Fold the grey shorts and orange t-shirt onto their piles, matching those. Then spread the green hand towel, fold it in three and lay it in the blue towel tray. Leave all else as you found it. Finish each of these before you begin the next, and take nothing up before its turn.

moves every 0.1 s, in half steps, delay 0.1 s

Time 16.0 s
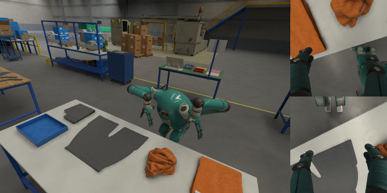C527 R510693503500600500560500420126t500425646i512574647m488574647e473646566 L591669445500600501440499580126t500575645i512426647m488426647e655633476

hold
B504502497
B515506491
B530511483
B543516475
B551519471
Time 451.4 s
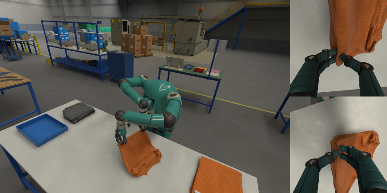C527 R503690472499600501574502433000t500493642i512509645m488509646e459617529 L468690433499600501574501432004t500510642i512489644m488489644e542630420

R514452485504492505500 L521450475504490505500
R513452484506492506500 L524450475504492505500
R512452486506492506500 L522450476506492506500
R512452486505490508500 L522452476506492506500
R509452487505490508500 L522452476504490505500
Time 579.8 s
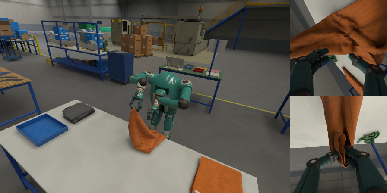C527 R484647470475576440589494455000t500496641i512506644m488506645e475622572 L523698513473550418563574524050t500534645i512467647m488467647e586648507

L484502505488502468500e442470520
L483500503486502469500e442462523
R500498500498500501500 L485500502486500469500e442460528
R500498500 L486502504488500468500e444460531
R498498501 L487502501488502468500e448462534
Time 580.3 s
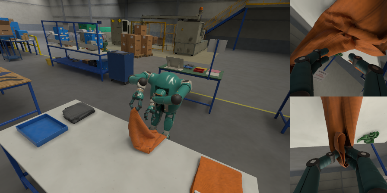C527 R485646469475576440590495456000t500496641i512506644m488506645e474622572 L519699513486545412583554515050t500534645i512467647m488467647e570639514

R498498501500498500500 L487502501488502468500e451464534
L488500500488502468500e452468536
L490500499490502468500e457468537
R502498499497500499500 L492502498492502467500e462468537
R503496501 L493502497494502466500e464470538
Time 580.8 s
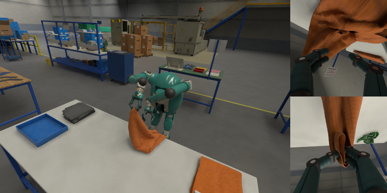C527 R484646469476575439590494457000t500496641i512506644m488506645e474622573 L517698513497537407596528508050t500534645i512467647m488467647e558630524

L493506497497502464500e466476537
R500496500498498501500 L491504493498502466500e470476539
L491508493498500466500e469482542
L491508493498500466500e471490541
R498502501 L494512494497502464500e476504530
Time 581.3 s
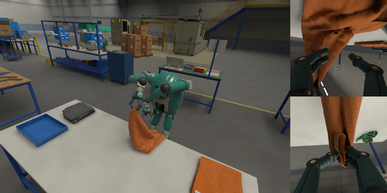C527 R485646470476575438590494458000t500496641i512506644m488506645e473622573 L515700511509534406600496508050t500534645i512467647m488467647e549625535

L493510492497502464500e481512523
R500498500 L493512492498500466500
R500496500498498501500 L493510492498500469500
L494510494498502473500
L497508495498502478500
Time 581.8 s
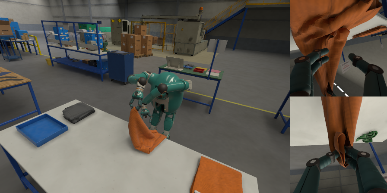C527 R484645470476574437591494459000t500496641i512506644m488506645e472622573 L513703509517528406594466507050t500534645i512467647m488467647e545630540

L497506495498502485500
L498504497499500494500
hold
hold
hold
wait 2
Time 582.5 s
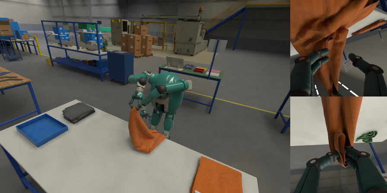C527 R484645470476574437591494459000t500496641i512506644m488506645e472622573 L513704508519526405591460507050t500534645i512467647m488467647e544632541

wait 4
L498502497
L498504492
L496506489
L494508485499500498500
L491510482
L490510480
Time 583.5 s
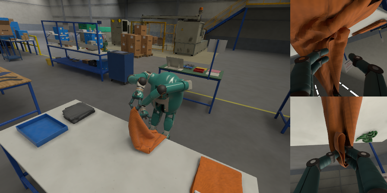C527 R484645470476574437591494459000t500496641i512506644m488506645e472622573 L512705505519525405591459507050t500534645i512467647m488467647e544634541

L490510480
L490512480
L490512480502502499500
L494508482
L496506486
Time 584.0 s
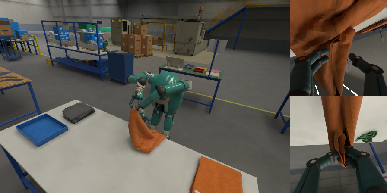C527 R484645470476574437591494459000t500496641i512506644m488506645e472622573 L509708500519526405591459507050t500534645i512467647m488467647e545637540

L497506490
hold
L497500499
hold
hold
L498502497
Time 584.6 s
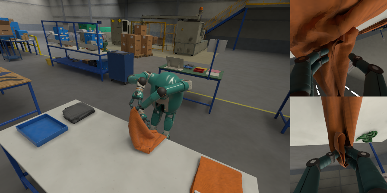C527 R484645470476574437591494459000t500496641i512506644m488506645e472622573 L508709498519526405591459507050t500534645i512467647m488467647e545638540

L496502493
L496504489
L496506486
L495506484498500501500
L496506481i500501500m500501500
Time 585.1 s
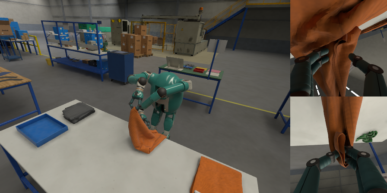C527 R484645470476574437591494459000t500496641i512506644m488506645e472622573 L507710496519526405591459507050t500534645i512467647m488467647e545640540

L498504480t500496500i500503500m500503500
L499504479t500498500i500502500m500502500e500502500
L500504481t500495499i500504499m500504499
L503504482t500500501i500501500m500501500
L508504481t500500501
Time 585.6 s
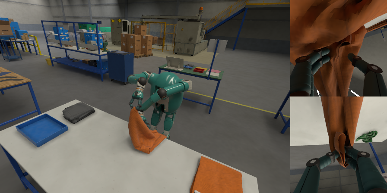C527 R484645470476574437591494459000t500496641i512506644m488506645e472622573 L507711490519525405591459507044t500531645i512470646m488470646e546641539

L506504483t500500501
L506502487t500500499
L504502491t500500499e507506489
L502500496
hold
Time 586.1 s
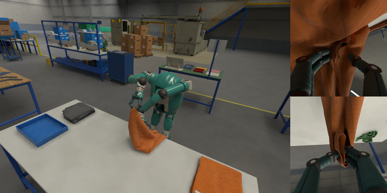C527 R484645470476574437591494459000t500496641i512506644m488506645e472622573 L508712487519526405591459507044t500531645i512470647m488470647e547642536

hold
L500500500
hold
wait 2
L500500500500496500500
L500500500502494499500
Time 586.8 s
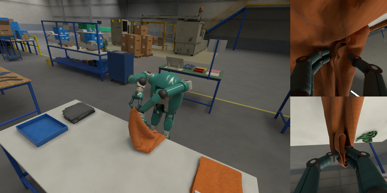C527 R484645470476574437591494459000t500496641i512506644m488506645e472622573 L509712487519526405591459507045t500531645i512470647m488470647e547642536

L500500500502492496500t500497500i500503500m500503500
L501498502502490496500t500499500i500501500m500501500
L499498503501488497500t500496499i500504499m500504499
L499498503501488495500t500500501i500501500m500501500
L501500502501486495500
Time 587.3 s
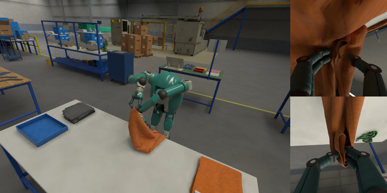C527 R484645470476574437591494459000t500496641i512506644m488506645e472622573 L509712487528526408589457515040t500529645i512472646m488472646e546646539

L500498500501486495500t500501501
L501500502501488495500
L501498502501490497500
L501498502501492497500
L501500502501494497500
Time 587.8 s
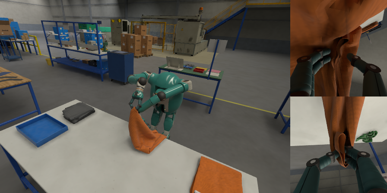C527 R484645470476574437591494459000t500496641i512506644m488506645e472622573 L509711488539526412585453524041t500530646i512472646m488472646e545651542

hold
hold
L500500500500500500500
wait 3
L495498508
L491494517499502503500t500501500i500499500m500499500
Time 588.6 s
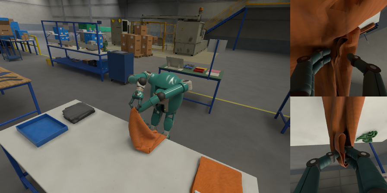C527 R484645470476574437591494459000t500496641i512506644m488506645e472622573 L509711488541526413584452526041t500530646i512472646m488472646e544652543

R501498502 L486490527498504504500
R504496502 L484488533498504504500t500502500i500498500m500498500
R504496502 L484488540499504505500t500501500
R505494504 L486486539497506507500t500502500i500498500m500498500
R506492506500498500500 L490486538497506507500t500501500
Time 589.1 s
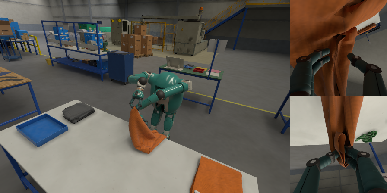C527 R485644470476574437591494459000t500496641i512506644m488506645e472622573 L505708497536526410587456523044t500531646i512470646m488470646e542648545

R509488511500496500500 L495486538498504508500t500501500i500498500m500498500e492470507
R515484517500494500500 L499482538498504508500t500501500m500499500e494466506
R522478524500494500500 L500482539498506508500m500499500
R529472529500494500500 L502482538498506508500t500501500i500499500m500499500
R534472533502494499500 L505486536498504508500t500502500i500499500m500498500
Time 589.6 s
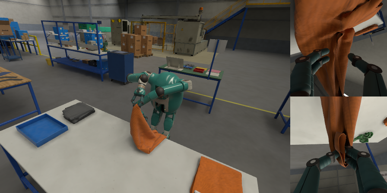C527 R490639475479574436593494463000t500496641i512506644m488506645e469620576 L504704508529526408591464519047t500532646i512468646m488469646e541639546

R535470535502492499500 L506486534498504508500
R535472535500492500500 L507488531498504508500t500501500i500499500m500499500
R535476535500492500500 L509490527496504509500e498478504
R534480533500492500500 L513492522496504509500e495476508
R531484533500492500500 L513496518498502508500e498478508
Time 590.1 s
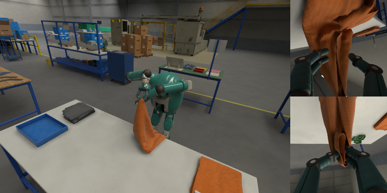C527 R500633485484574435595494470000t500496641i512506644m488506645e467616578 L507701516523526406595472515049t500534646i512468646m488467646e541633547

R528486532500490500500 L514496515498500508500e498480508
R529488534502490499500 L515496514498500508500e498480508
R531490533502490499500 L517500513498500508500e499480505
R530488531500492500500 L516496507498500508500e500480504
R525492527501492502500i500482491 L516500504500500507500e500484504
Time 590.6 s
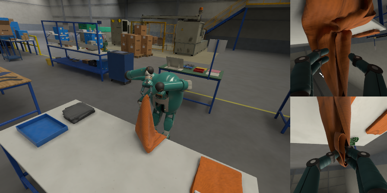C527 R508629494490574434597494478000t500496641i512506644m488506645e465615580 L511700519520526406597480515049t500534646i512468646m488467646e540628549

R521492523500494500500 L513498502499500505500
R515498517500496500500 L510502501500500504500
R507500508
R503498501500498500500 L502498499
hold
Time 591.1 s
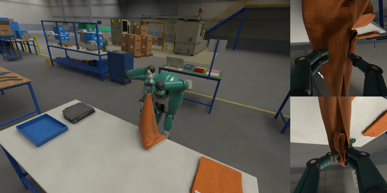C527 R511628497492574433598494482000t500496641i512506644m488506645e464614581 L513700519519526405597483515049t500534646i512468646m488467646e541626549

hold
R498500501
hold
hold
hold
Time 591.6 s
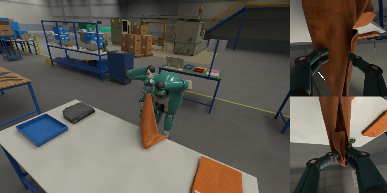C527 R511628497492574433598494482000t500496641i512506644m488506645e464614581 L513700519519526405597483515049t500534646i512468646m488467646e541626549

hold
hold
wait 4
L503504505498502501500
L508506509
L514510512499500503500
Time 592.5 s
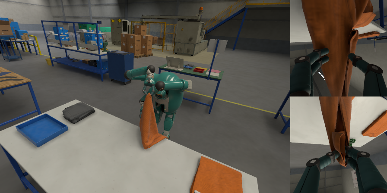C527 R511628497492574433598494482000t500496641i512506644m488506645e464614581 L514700520518526405598484514049t500534646i512468646m488467646e540627549

L519510512500500504500
L520512507499502505500
L521512499497500507500
L524510493496498505500
L526508489496498505500
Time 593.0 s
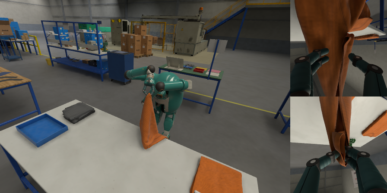C527 R511628497492574433598494482000t500496641i512506644m488506645e464614581 L519703521517525405598489515049t500534646i512468646m488467646e541628547

L527508486
L525508483499498503500
L518508480499498503500
L511506479499500503500e505496492
L508504481
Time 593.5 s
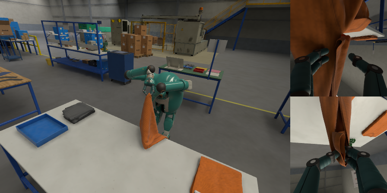C527 R511628497492574433598494482000t500496641i512506644m488506645e464614581 L525705516517524404598492515049t500534646i512468646m488467646e543629544

L502502485
hold
L501500497
hold
hold
hold
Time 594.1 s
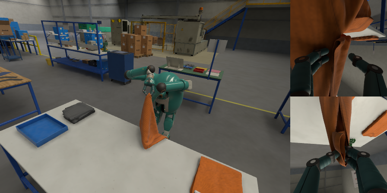C527 R511628497492574433598494482000t500496641i512506644m488506645e464614581 L526706514517524404598492515049t500534646i512468646m488467646e543628543

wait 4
L501500497
L500502493
L500504488
L499504487t500499500i500501500m500501500
L501504486
L502506485
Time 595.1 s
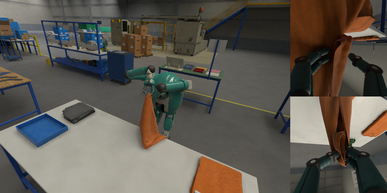C527 R511628497492574433598494482000t500496641i512506644m488506645e464614581 L526706511517524404598492515049t500533646i512468646m488468646e544629542

L502506485
L501506486
L500504488
L500502493
L500500496
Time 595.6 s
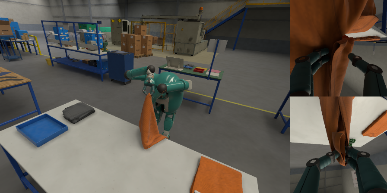C527 R511628497492574433598494482000t500496641i512506644m488506645e464614581 L526708508517524404598492515048t500533646i512468646m488468646e545629540

hold
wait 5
L500502500t500495500i500505500m500505500
Lt500490500i500509500m500509500
L501502497502500499500t500494500i500504500m500505500
Lt500492498i500506499m500506499
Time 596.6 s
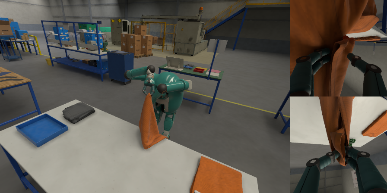C527 R511628497492574433598494482000t500496641i512506644m488506645e464614581 L526708508517524404598492515037t500527646i512474646m488473647e545629540

L501500497t500497500i500503500m500503500
L499500498t500495500i500504500m500504500
L498500497i500504501m500504501
Lt500496500i500504500m500504500
Lt500495500i500505500m500505500
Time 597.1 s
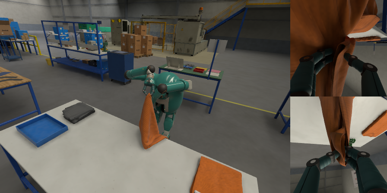C527 R511628497492574433598494482000t500496641i512506644m488506645e464614581 L526708507517525405598491515025t500521645i512478647m488478647e545629540

Lt500495500i500505500m500505500
Lt500495500i500505500m500505500
Lt500495500i500505500m500505500
Lt500495500i500505500m500505500
Lt500495500i500505500m500505500
